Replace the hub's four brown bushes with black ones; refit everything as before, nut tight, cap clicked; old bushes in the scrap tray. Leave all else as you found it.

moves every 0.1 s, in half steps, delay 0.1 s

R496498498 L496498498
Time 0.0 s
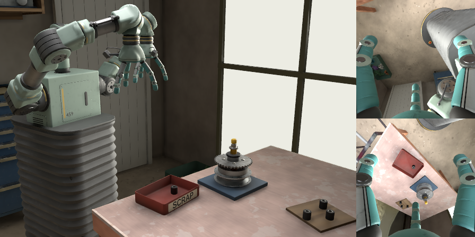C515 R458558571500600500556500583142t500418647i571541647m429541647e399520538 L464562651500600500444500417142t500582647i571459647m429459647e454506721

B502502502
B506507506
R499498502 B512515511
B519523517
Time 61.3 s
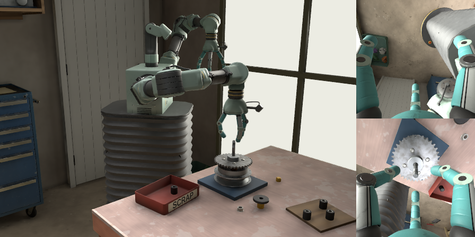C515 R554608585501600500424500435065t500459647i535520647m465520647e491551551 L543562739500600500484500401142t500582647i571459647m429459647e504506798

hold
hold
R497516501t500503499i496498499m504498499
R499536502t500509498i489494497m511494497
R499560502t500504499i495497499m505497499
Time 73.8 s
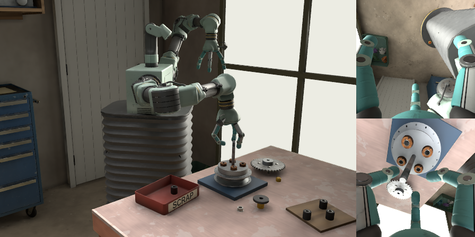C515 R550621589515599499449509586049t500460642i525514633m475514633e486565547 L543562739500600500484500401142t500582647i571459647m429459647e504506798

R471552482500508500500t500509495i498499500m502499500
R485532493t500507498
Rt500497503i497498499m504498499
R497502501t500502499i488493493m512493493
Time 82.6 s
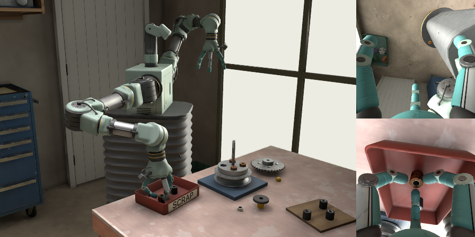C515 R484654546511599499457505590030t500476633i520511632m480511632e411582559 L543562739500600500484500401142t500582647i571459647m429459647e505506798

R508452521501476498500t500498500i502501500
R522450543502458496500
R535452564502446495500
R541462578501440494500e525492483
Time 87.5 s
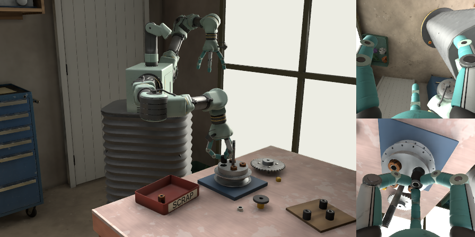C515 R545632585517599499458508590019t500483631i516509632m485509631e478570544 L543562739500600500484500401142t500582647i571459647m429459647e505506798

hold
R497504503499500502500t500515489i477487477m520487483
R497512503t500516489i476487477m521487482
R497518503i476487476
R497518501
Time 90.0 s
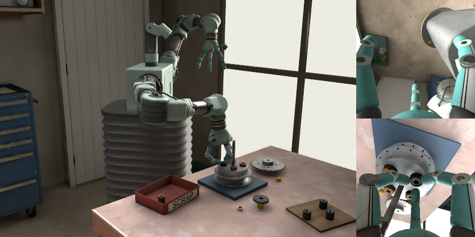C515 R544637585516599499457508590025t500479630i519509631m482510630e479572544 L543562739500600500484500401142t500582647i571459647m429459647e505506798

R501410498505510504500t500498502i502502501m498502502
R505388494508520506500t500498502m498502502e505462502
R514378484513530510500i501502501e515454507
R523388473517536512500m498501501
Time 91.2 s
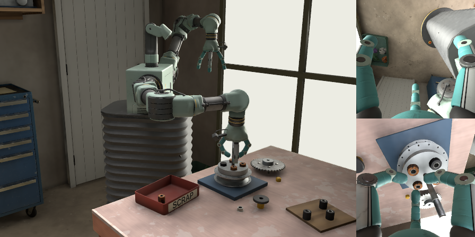C515 R553630575501599516506484599034t500475632i521512632m479513632e484570546 L543562739500600500484500401142t500582647i571459647m429459647e504506798

R499502502
hold
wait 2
R497510501498500499500
R497524503
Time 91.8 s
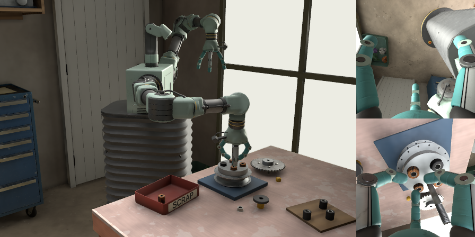C515 R553631575501599517508483598034t500475632i521512632m479513632e485571546 L543562739500600500484500401142t500582647i571459647m429459647e504506798

R497532503
R499530502
R499526502
R499522502
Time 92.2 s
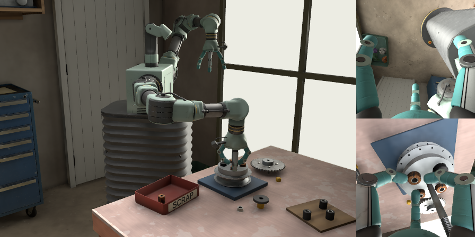C515 R553637575501599516508484598034t500475632i521512632m479513632e485573546 L543562739500600500484500401142t500582647i571459647m429459647e504506798

R499514502
hold
hold
Rt500503501i497498500m503498500
Rt500511501i490494500m510494500
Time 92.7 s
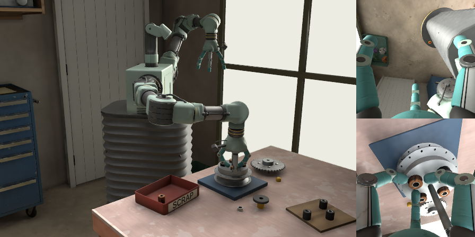C515 R553639575501599516508484598033t500476631i521512632m479513632e485574546 L542562739500600500484500401142t500582647i571459647m429459647e504506798

hold
Rt500501500i497498498m503498498
Rt500505495i488493489m511493490
R498502504500498500500t500515487i477487477m522487477
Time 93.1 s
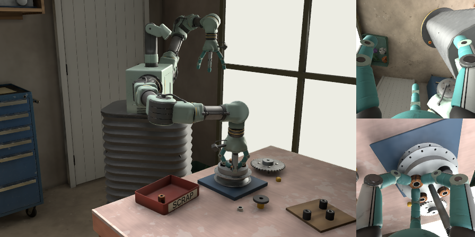C515 R553639575501599516508484598021t500482633i517510634m484509634e485574546 L543562739500600500484500401142t500582647i571459647m429459647e504506798

Rt500520484i473485472m526485472
R497494501i474485474m525486475
R498490504
R498484504
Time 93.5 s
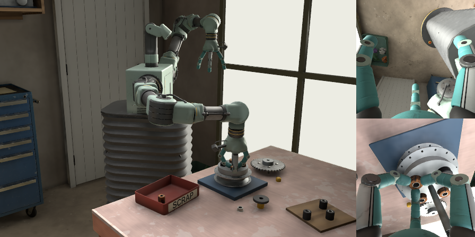C515 R553640575501599516508484598020t500482631i516509631m485509631e485574546 L543562739500600500484500401142t500582647i571459647m429459647e504506798

R498478504
R498472504
R498470504
R498468504
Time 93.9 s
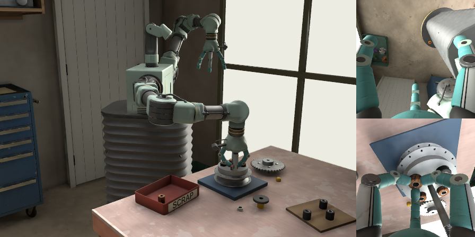C515 R553638575501599516508484598020t500482632i516509631m485508631e485573546 L543562738500600500484500401142t500582647i571459647m429459647e504506798

R499466502
R499456502
R494460499
R476468494
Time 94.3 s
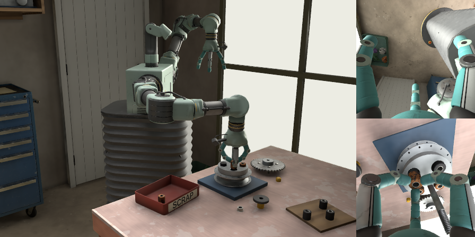C515 R553633575501599516507484598020t500482631i516509631m485508631e485571546 L543561739500600500484500401142t500582647i571459647m429459647e504506798

R452482485t500520482i474484474
R419500474497500501500
R394516467496500500500
R378528464
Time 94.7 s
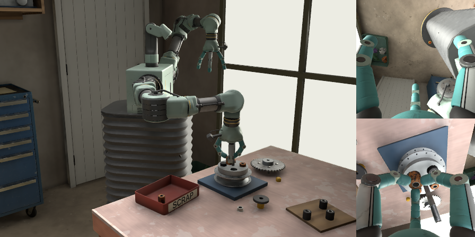C515 R546629573501599515507485599020t500482631i516509631m485508631e477571544 L543562739500600500484500401142t500582647i571459647m429459647e504506798

R374532463496500500500
R374534463
R374534463496500500500
R379534462e376518521 Le503500499
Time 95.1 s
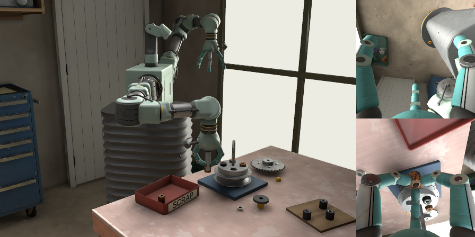C515 R524635566501599513508487599020t500482631i516509631m485508631e455574543 L542561739500600500484500401142t500582647i571459647m429459647e504506798

R386534466497500501500e387518526
R409534472497500501500e414518525
R434532481
R463520490497500501500m525486476
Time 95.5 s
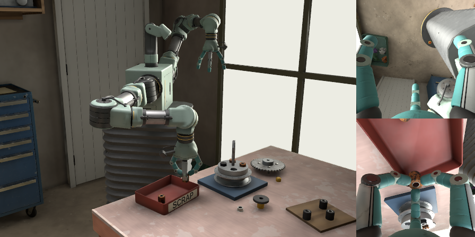C515 R504642560501599511508489599020t500482631i516509631m485508631e433577547 L542561739500600500484500401142t500582647i571459647m429459647e505506798

hold
hold
hold
hold
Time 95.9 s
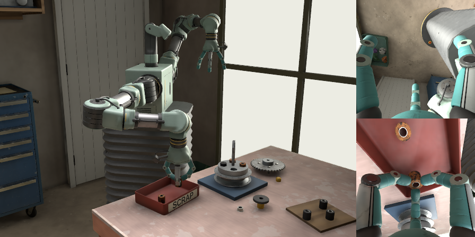C515 R499645558501599510508490599020t500482631i516509631m485508631e429577549 L543562739500600500484500401142t500582647i571459647m429459647e505506798

R499514502
R499530502
R499542502
R499542502
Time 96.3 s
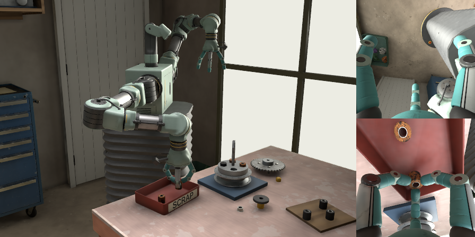C515 R499648558501599510508490599020t500482631i516509631m485508631e430577549 L543562739500600500484500401142t500582647i571459647m429459647e505506798

R497536501
R497528503t500516487i479486482m520488484
Rt500506496i492495495m508495495
Rt500499500i500500501m499500500
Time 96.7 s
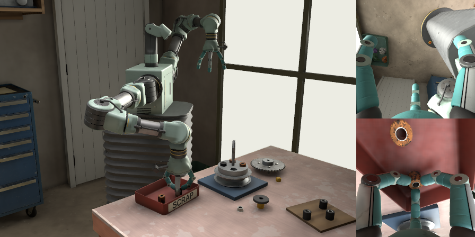C515 R499655558501599510508490599020t500482631i516509631m485508631e431578548 L543562739500600500484500401142t500582647i571459647m429459647e505506798

R499498502t500498500i502501500m498501500
Rt500497500i503502500m497502500
Rt500496500i503502500m497502500
hold
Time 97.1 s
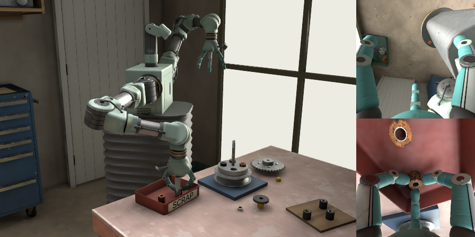C515 R499655558501599510508490599025t500479632i518510632m482509631e431578548 L543562739500600500484500401142t500582647i571459647m429459647e505506798

Ri501501500
hold
Rt500500501m499501501
Ri501501501
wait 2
R499484502
R499468502500498500500t500498500i501501500m498501500
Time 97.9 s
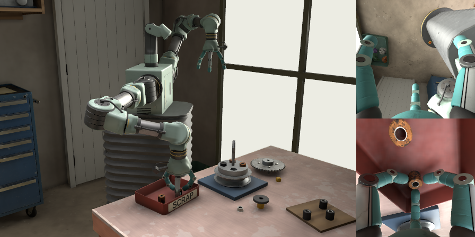C515 R499655558501599510508490599030t500477633i520512633m480511632e431578548 L543562739500600500484500401142t500582647i571459647m429459647e505506798

R503450503500490500500
R508436506500480500500m499501500
R525420513498468499500i501500500
R546408521497458501500
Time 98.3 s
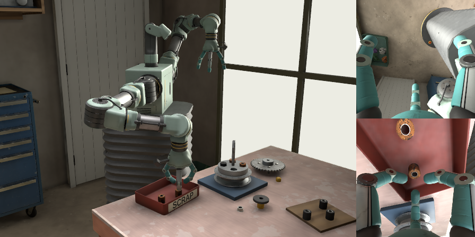C515 R500647558500599510500490599033t500475632i521512633m478512632e431577548 L543562739500600500484500401142t500582647i571459647m429459647e505506798

R567408531497452501500
R582414537497450501500
R591422541499448502500
R595426541499448502500
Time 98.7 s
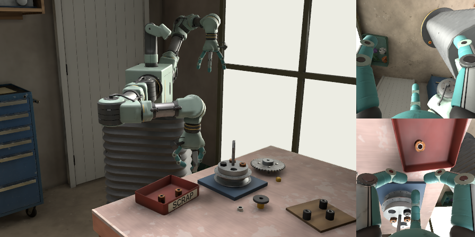C515 R513631563497600508472491596034t500475632i522512633m479512632e443574545 L543562739500600500484500401142t500582647i571459647m429459647e505506798

R595428541499450502500
R595428541499450502500e630472504
R595428543501450503500e625460511
R595428543501450503500e625456520
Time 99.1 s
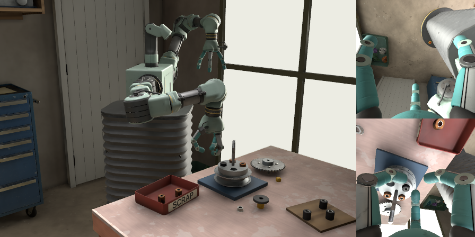C515 R530619570493600506443491582034t500475632i522512633m479512632e466571543 L543562739500600500484500401142t500582647i571459647m429459647e505506798

R596432544501450503500e619450528
R598438545502450501500e619452537
R603454545502450501500
R603478545504450502500
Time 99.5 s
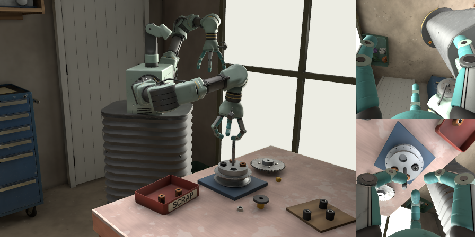C515 R548607578490599505421489560034t500475632i522512633m479512632e487562547 L543562739500600500484500401142t500582647i571459647m429459647e504506798

R582528537503450503500
R556574526503450503500
R527606512503450503500
R511610505504452502500
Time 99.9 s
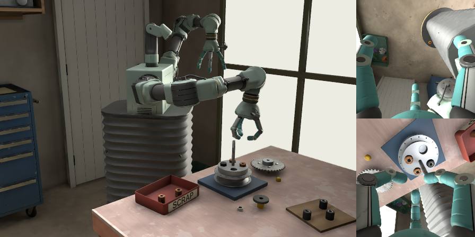C515 R562613584486599503407486533034t500475632i522512633m479512632e504560555 L543562739500600500484500401142t500582647i571459647m429459647e504506798

R501594503504460502500
R497568501504470502500
R497538501
R497516501
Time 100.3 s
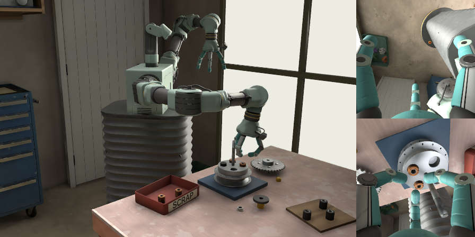C515 R563630584483599502402483509034t500475632i522512633m479512632e508568555 L543562739500600500484500401142t500582647i571459647m429459647e504506798

R497504501
hold
hold
hold
R497510501501498498500
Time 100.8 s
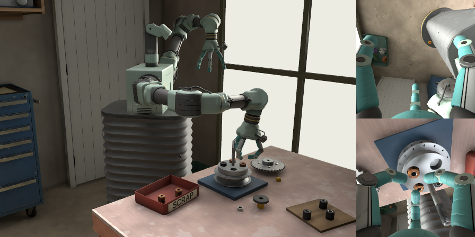C515 R563631584483599502402483508034t500475632i522512633m479512632e508569555 L543562739500600500484500401142t500582647i571459647m429459647e504506798

R497522501
R497532501
R497532501498500499500
R497528501
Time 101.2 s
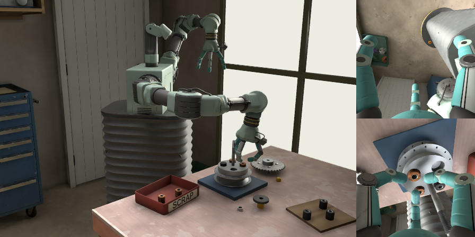C515 R563635584484599502402484507034t500475632i522512633m479512632e507571555 L543562739500600500484500401142t500582647i571459647m429459647e504506798

R499522502
R499512502
R499504502
R497500501
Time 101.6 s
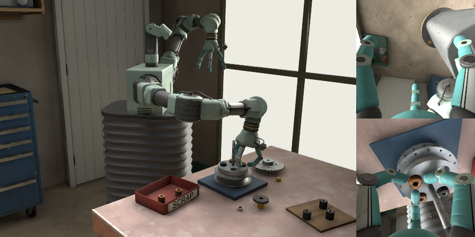C515 R563639584484599501402484508033t500475632i522512633m479512632e508574555 L543562739500600500484500401142t500582647i571459647m429459647e504506798

Rt500504501i496498500m504498500
Rt500511501i490494500m510494500
Rt500502500i497498498m503498499
Rt500508495i487493491m512493491
Rt500514489i478488480m521488481
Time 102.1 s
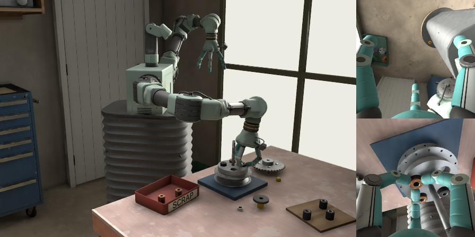C515 R563639584485599501402484508022t500482632i517510633m484509633e508574555 L543562739500600500484500401142t500582647i571459647m429459647e504506798

Rt500521484i473485472m526485473
Ri474485474m526486475
R497494501
R497490501
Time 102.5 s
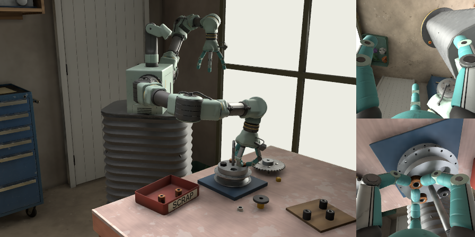C515 R563640584484599501402484508020t500482631i516509631m485509630e508574555 L543562739500600500484500401142t500582647i571459647m429459647e504506798

R497484501
R497480501
R497474501
R497470501
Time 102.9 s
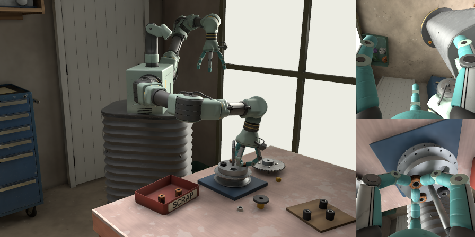C515 R563639584484599501402484508020t500482632i516509632m485508631e507573555 L543562739500600500484500401142t500582647i571459647m429459647e504506798

R497468501
R497466501
R497464501
R499460502t500520482m525485475
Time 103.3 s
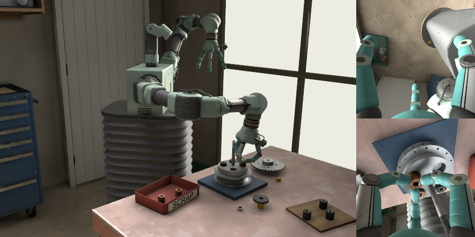C515 R563635584484599501402484508020t500482632i516509632m485508631e507571555 L543562739500600500484500401142t500582647i571459647m429459647e504506798

R499452502
R499434502
R497408501
R495386502501500498500
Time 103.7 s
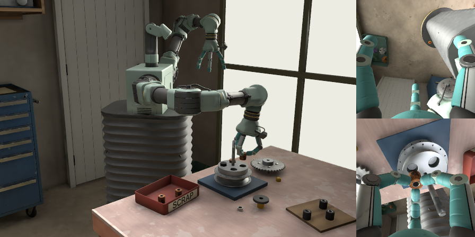C515 R563626584484599501402484508020t500482632i516509632m485508631e507567555 L543562739500600500484500401142t500582647i571459647m429459647e504506798

R485372500t500519483i475485476m524486477
R469376495t500516486i479487481m520488482
R437410484498500499500t500514488i481488484m518489485
R406452475
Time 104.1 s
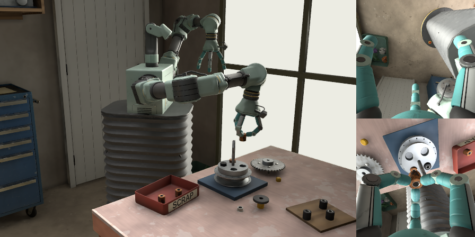C515 R561606583485599501401485508020t500482632i516509632m485508631e504555556 L543562739500600500484500401142t500582647i571459647m429459647e504506798

R384500469499500497500
R381532468t500516487i480488483m519489484
R384556469t500517486i479487481m520488482
R392566471t500518485i477486479m522487480
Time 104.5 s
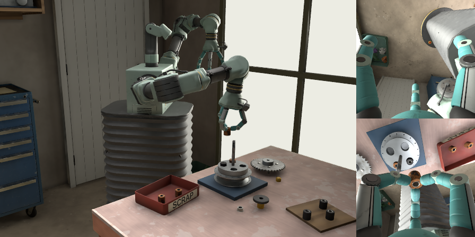C515 R543602579487599501401487508020t500482631i516509632m485508631e488556548 L543562739500600500484500401142t500582647i571459647m429459647e504506798

R395572474500500500500
R395574474
R393574473501500498500
R393574473
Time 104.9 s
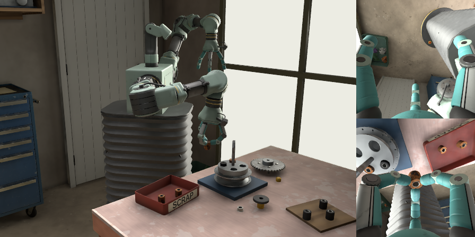C515 R524615573488599501401488508020t500482631i516509632m485508631e468566543 L543562739500600500484500401142t500582647i571459647m429459647e504506798

R395574474499500497500
R399574476
R410574476
R421574480e406534523
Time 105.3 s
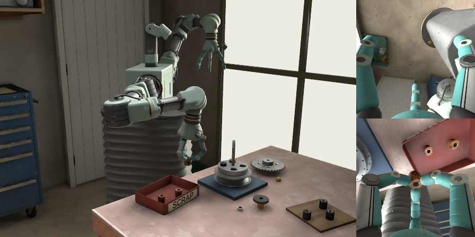C515 R505629568489599501401489508020t500482631i516509632m485508631e446576544 L542562739500600500484500401142t500582647i571459647m429459647e504506798

R444570488501500498500
R466560493
R483538499t500520482i475485476m524486477
hold
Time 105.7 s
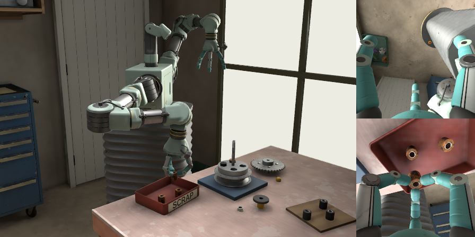C515 R494642565490599501401490508020t500482631i516509632m485508631e432581548 L542561739500600500484500401142t500582647i571459647m429459647e505506798

hold
hold
R497512501
R497528501
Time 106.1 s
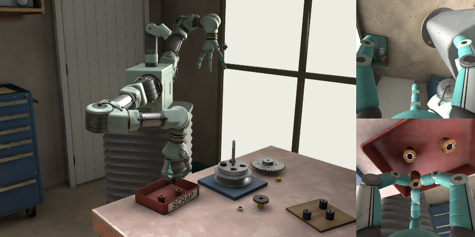C515 R493645565490599501401490508020t500482631i516509632m485508631e431581548 L543562739500600500484500401142t500582647i571459647m429459647e505506798

R499540502
R499542502497500501500
R499536502
R499528502t500516487i480487484m519488484
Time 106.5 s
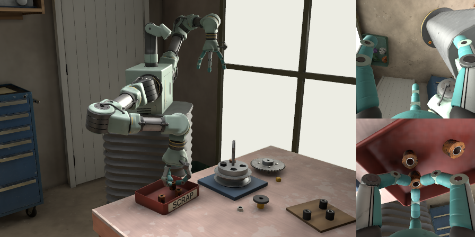C515 R493652565489599500401489508020t500482631i516509632m485508631e432581548 L543562739500600500484500401142t500582647i571459647m429459647e505506798

R499514502t500506496i492495496m507495496
Rt500499500i501500500m499500500
Rt500498500i502501500m498501500
Rt500497500i503502500m497502500
